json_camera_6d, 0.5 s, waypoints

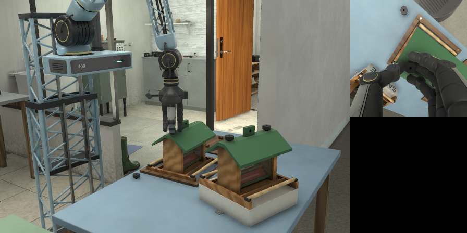R -11 47 1447, 2 97 26, 4 -26 96, 21, tips 0 -19 174, 30 7 173, 0 26 179, -30 6 173. Base. Camera 609, -3 -97 -25
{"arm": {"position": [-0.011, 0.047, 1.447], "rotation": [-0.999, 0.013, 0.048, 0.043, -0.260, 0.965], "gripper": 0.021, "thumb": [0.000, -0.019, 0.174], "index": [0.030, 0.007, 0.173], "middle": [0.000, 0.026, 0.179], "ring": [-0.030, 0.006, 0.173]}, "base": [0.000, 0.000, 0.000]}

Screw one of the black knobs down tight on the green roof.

{"arm": {"position": [-0.013, 0.046, 1.449], "rotation": [-0.354, -0.226, 0.908, 0.935, -0.112, 0.336], "gripper": 0.007, "thumb": [0.000, -0.012, 0.172], "index": [0.030, 0.014, 0.176], "middle": [0.000, 0.012, 0.175], "ring": [-0.030, 0.013, 0.176]}, "base": [0.000, 0.000, 0.000]}
